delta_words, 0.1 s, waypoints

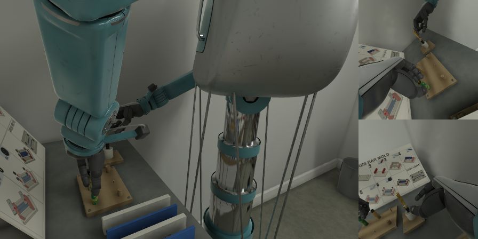R -205 276 656, -13 46 -88, -99 0 14, 9, tips 15 30 124, 15 64 125, 7 43 74. L -177 295 402, 0 100 1, 59 0 -81, 24, tips 15 -28 125, 24 -66 125, 7 -66 125. Base. Camera 1157, 1 33 94, 100 -3 0

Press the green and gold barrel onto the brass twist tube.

R right 0 tipaway 0 close 1t500500500i500500500m500500500 L right 1 down 2 tipaway 0 close 16t499492500i500509500m500509500 B500500500
